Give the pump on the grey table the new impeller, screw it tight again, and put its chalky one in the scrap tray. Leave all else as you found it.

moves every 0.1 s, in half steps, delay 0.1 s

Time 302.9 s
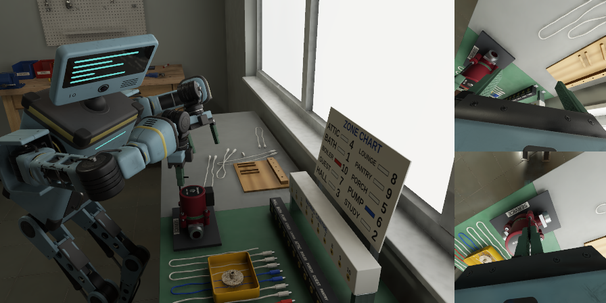C524 R454647521500600500518500598004e415604455 L473638572524594475571500570110e463606660

R497502497499616498500
R498502499500616500500
R498502499500616500500e495488497
R496502501499616498500
R496502501499616498500
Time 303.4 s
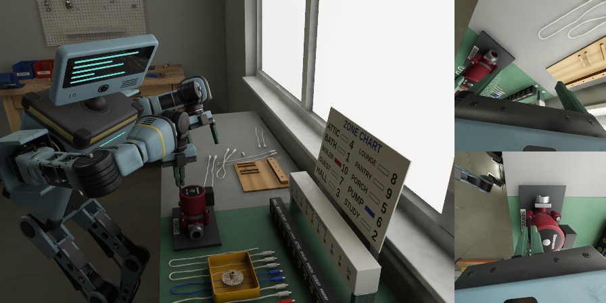C524 R453647520500600500596501528004e414601454 L473638572524594475571500570110e463606660

R496502501500616500500e496484499
R497502503500616500500
R497502505499616498500
R499502504499612498500
R499502504502590499500
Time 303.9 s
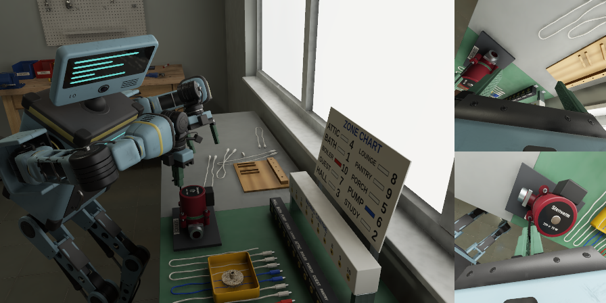C524 R452647520500600499569500427004e413597454 L473638572524594475571500570110e463606660

R501502504502568499500e496486499
R501502504499556498500
R501502504499552498500
R501502504500554500500
R503502503502554499500
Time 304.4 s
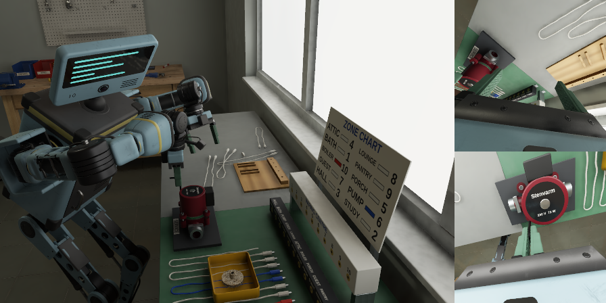C524 R452648521500600499509499400004e412594455 L473638572524594475571500570110e463606660

R502502501502554499500
R502502501501554498500
R502502501499554498500
R503502503500554500500
R503500503500554500500
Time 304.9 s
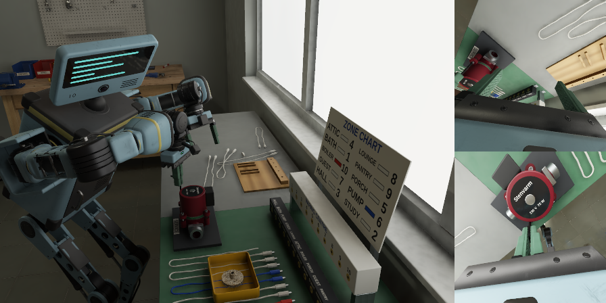C524 R452648521500600500459500409004e412592455 L473638572524594475571500570110e463606660

R502502501500552500500e496486501
R502500501502538499500
R502500501499526498500
R502500501500520500500
R502500501500520500500
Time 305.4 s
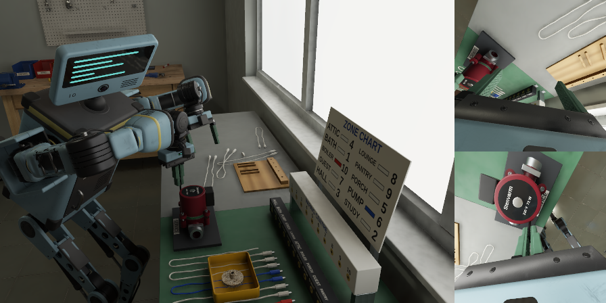C524 R452648522500600499427500432004e412589456 L473638572524594476571500570110e463606660

R502500501502520499500
R501500502501518498500
R501500502500518500500
R500500500500500500500
hold
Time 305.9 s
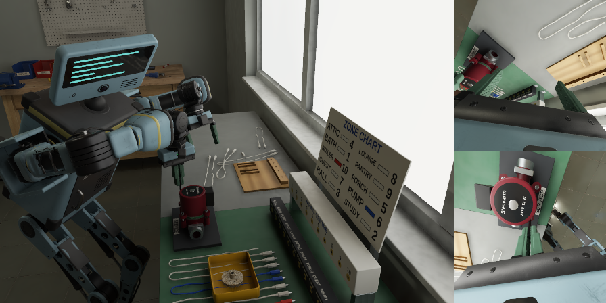C524 R452648522500600499417500445004e412588456 L473638572524594476571500570110e463606660

hold
hold
hold
R502490501
R502480501502492499500
R501474502502454499500
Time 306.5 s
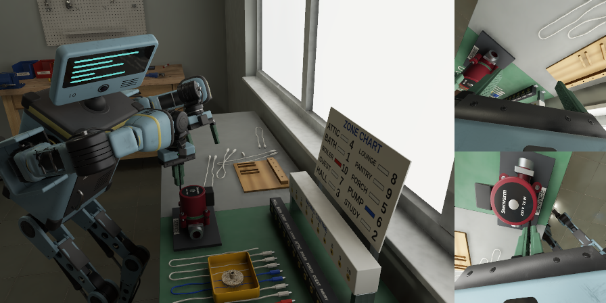C524 R452647522500600500418499442004e412589456 L473638572524594476571500570110e463606660

R498480501500414500500
R499490502500396500500
R502496506500392500500
R507500511500392500500e511514510
R514500515500390500500e515512517
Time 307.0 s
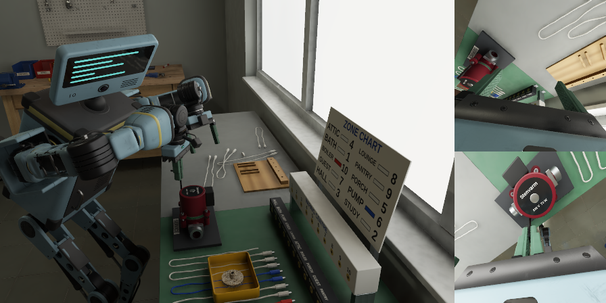C524 R453643523500600500479500402004e413591456 L473638572524594476571500570110e463606660

R521502515500390500500e518518520
R524502514500392500500e518518522
R528500511500394500500e515518519
R533498508502396499500e516514523
R535502505500398500500
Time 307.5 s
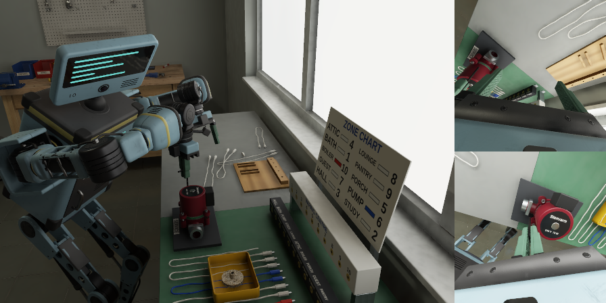C524 R459643526500600500573500432004e417596461 L473638572524594476571500570110e463606660

R535500501500396500500
R534500497499396498500
R533500493502396499500
R529500492500396500500
R524500489500396500500
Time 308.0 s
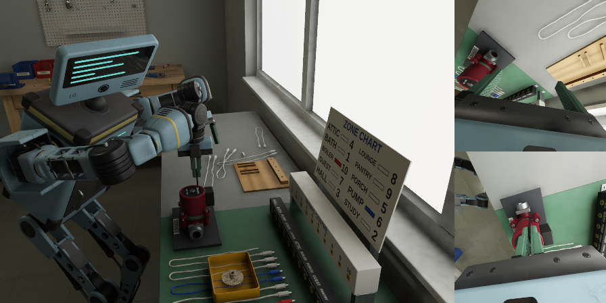C524 R468643526500600500597500522004e421600466 L473638572524594476571500570110e463606660

R518500489500394500500
R514502492500394500500
R509500496500392500500e501500502
R504500499500392500500
R500498500500420500500
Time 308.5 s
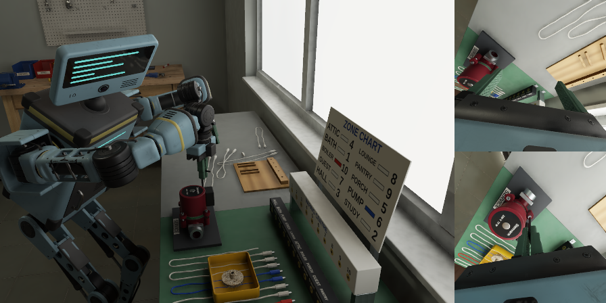C524 R473643524500600500534500594004e422602467 L473638572524594476571500570110e463606660

R500500500500464500500
hold
R500500500500498500500
hold
hold
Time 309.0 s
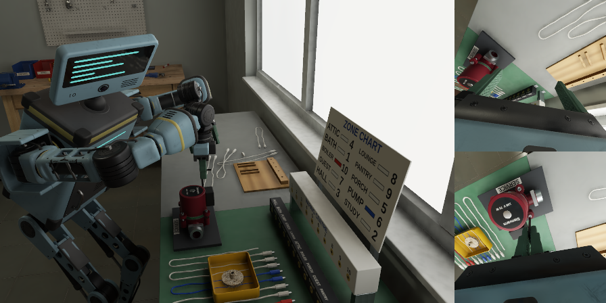C524 R473643524500600500497500600004e422602468 L473638572524594476571500570110e463606660

R500502500500480500500
R499504502500446500500
R499506504500424500500
R499506504500418500500
R499508502500440500500
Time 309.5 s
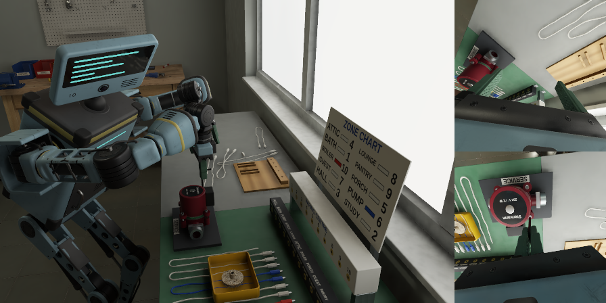C524 R473643524500600500463500593004e422603468 L473638572524594475571500570110e463606660

R500510500500474500500
R500510500500494500500
R500510500
hold
R500506500
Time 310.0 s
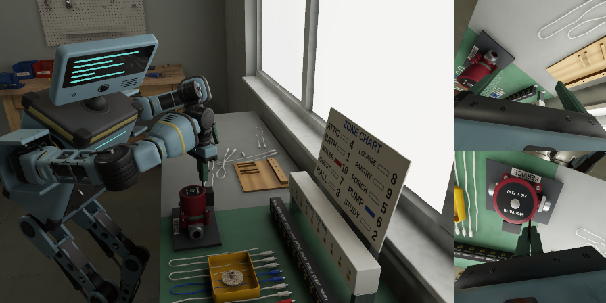C524 R473646525500600500439500580004e422605468 L473638572524594475571500570110e463606660

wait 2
R502504499
R502502501
R501502502
R499502502
R496502501
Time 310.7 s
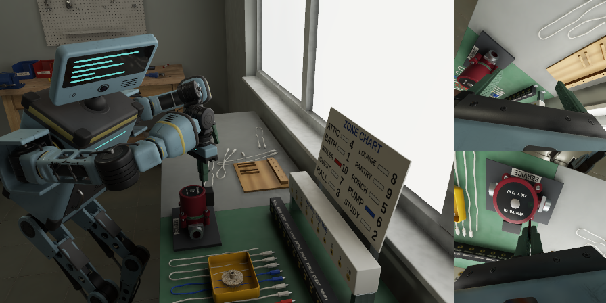C524 R473646525500600499439501580004e422605468 L473638572524594476571500570110e463606660

hold
R496502499
R497502497
R498502494
R501502496
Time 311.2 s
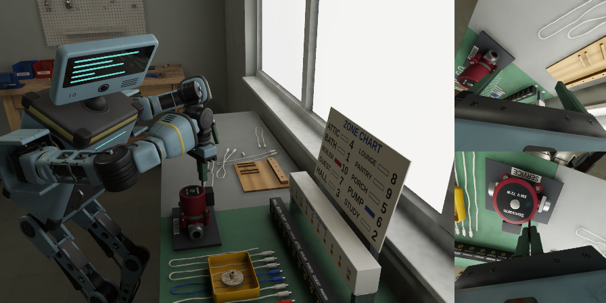C524 R473646525501600500439500580004e422605467 L473638572524594475571500570110e463606660

R503502497
R504502499
hold
R502502501
R501502502
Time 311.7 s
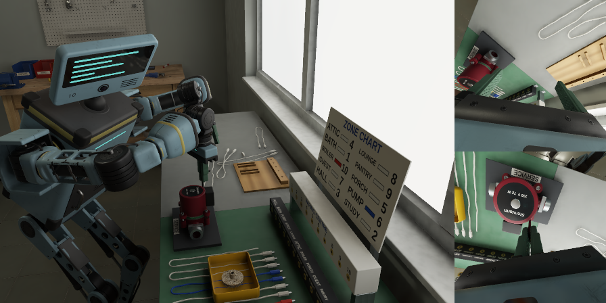C524 R473646525500600500439500580004e422605468 L473638572524594475571500570110e463606660

R499502502
R496502501
R498502499
hold
R499502498
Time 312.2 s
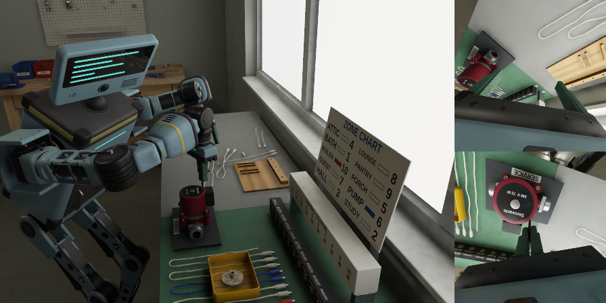C524 R473646525501600500439501580004e422605467 L473638572524594475571500570110e463606660

R501502498
hold
hold
R500504500
hold
hold
